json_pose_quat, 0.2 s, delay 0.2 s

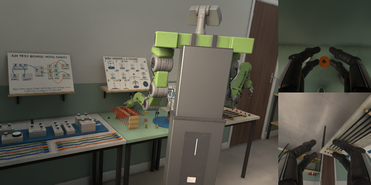R 428 -518 304, 35 -31 -88, 53 84 -9, 39, tips 18 -28 147, 18 27 146, -18 27 146, -18 -27 146. L 678 416 63, 71 43 -56, 51 -86 -1, 20, tips 19 18 146, 18 -18 146, -18 -20 147, -18 20 147. Base. Camera -1236 337 639, 98 -1 -22, 0 -100 7
{"right": {"position": [0.428, -0.518, 0.304], "rotation": [0.215, 0.259, 0.935, -0.107], "gripper": 0.039, "thumb": [0.018, -0.028, 0.147], "index": [0.018, 0.027, 0.146], "middle": [-0.018, 0.027, 0.146], "ring": [-0.018, -0.027, 0.146]}, "left": {"position": [0.678, 0.416, 0.063], "rotation": [0.129, -0.854, -0.228, -0.450], "gripper": 0.020, "thumb": [0.019, 0.018, 0.146], "index": [0.018, -0.018, 0.146], "middle": [-0.018, -0.020, 0.147], "ring": [-0.018, 0.020, 0.147]}, "base": [0.000, 0.000, 0.000]}

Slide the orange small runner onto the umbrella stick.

{"right": {"position": [0.428, -0.519, 0.304], "rotation": [0.215, 0.259, 0.936, -0.106], "index": [0.018, 0.028, 0.147], "middle": [-0.018, 0.028, 0.147], "ring": [-0.018, -0.028, 0.147]}, "left": {"position": [0.650, 0.332, 0.083], "rotation": [0.121, -0.827, -0.206, -0.508], "middle": [-0.018, -0.011, 0.144], "ring": [-0.018, 0.010, 0.144]}}
